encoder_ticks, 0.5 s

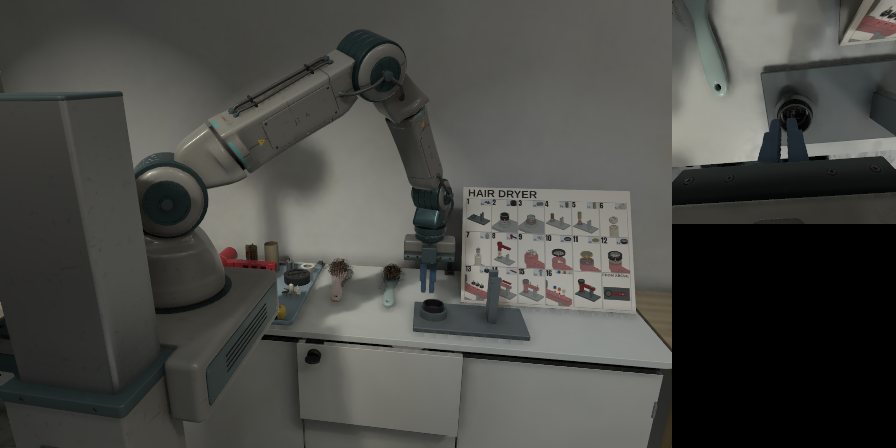R joints 60 56 21 93 -30 36 -24, 449 -392 81, 1 0 -100, 2 -100 0, 7. Torso joints 586. Base. Camera -568 -400 557, 93 20 -31, 21 -98 -2
2729,2689,2284,3109,1707,2453,1776,7,586,0,0,2048

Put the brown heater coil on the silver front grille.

2595,2601,2278,3215,1736,2428,1911,8,586,0,0,2048
